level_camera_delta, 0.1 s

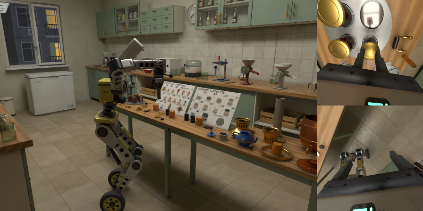R -2 315 1491, 0 100 0, 3 0 -100, 110. L -335 518 2542, -1 100 0, -86 0 -52, 30. Base. Camera 616, 0 25 97, 100 1 0

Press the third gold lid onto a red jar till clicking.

R500500500 L501504500500500500500 B500500500
